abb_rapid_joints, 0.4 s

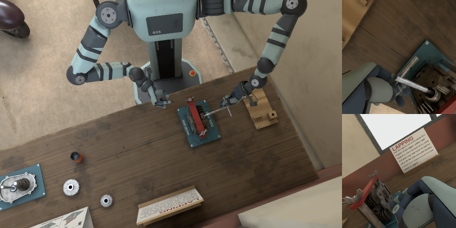R joints 50 44 57 131 -67 25 -70, 377 -15 101, 28 94 -17, 96 -29 -1, 0, tips 17 37 67, 15 40 104, 5 37 62, -8 34 55. L joints 135 59 20 116 22 -27 68, 433 197 127, 18 -94 -28, 9 -26 96, 0, tips 12 -52 97, 18 -35 103, 4 -24 94, -9 -37 46. Torso joints 771. Base. Camera 834 -45 1335, -31 2 -95, 13 99 -2
T_ROB_R: MoveAbsJ [50.0,44.5,56.9,130.8,-67.5,25.1,-69.5], vmax, fine, tool0;
T_ROB_R: g_MoveTo 0.0;
T_ROB_R: Set_thumb [17.4,37.2,67.3];
T_ROB_R: Set_index [14.7,40.1,104.2];
T_ROB_R: Set_middle [5.1,36.8,62.1];
T_ROB_R: Set_ring [-8.1,34.1,55.3];
T_ROB_L: MoveAbsJ [135.4,58.7,20.4,116.1,21.7,-26.9,68.4], vmax, fine, tool0;
T_ROB_L: g_MoveTo 0.0;
T_ROB_L: Set_thumb [12.4,-51.9,97.3];
T_ROB_L: Set_index [18.3,-35.4,102.6];
T_ROB_L: Set_middle [3.5,-24.0,94.3];
T_ROB_L: Set_ring [-8.6,-36.8,46.3];
Set_torso [771.2];
Set_base [0.0,0.0,0.0];

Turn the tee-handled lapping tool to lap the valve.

T_ROB_R: MoveAbsJ [50.0,44.3,57.0,130.7,-67.5,25.4,-69.7], vmax, fine, tool0;
T_ROB_R: Set_thumb [17.8,37.0,67.5];
T_ROB_R: Set_index [14.9,39.5,104.0];
T_ROB_R: Set_middle [5.2,36.8,62.0];
T_ROB_R: Set_ring [-8.1,34.1,55.2];
T_ROB_L: MoveAbsJ [115.5,50.8,35.2,89.8,26.2,-71.1,107.5], vmax, fine, tool0;
T_ROB_L: Set_thumb [18.4,-71.2,82.0];
T_ROB_L: Set_index [14.1,-21.2,94.0];
T_ROB_L: Set_middle [3.3,-23.4,93.8];
T_ROB_L: Set_ring [-8.5,-36.3,46.7];
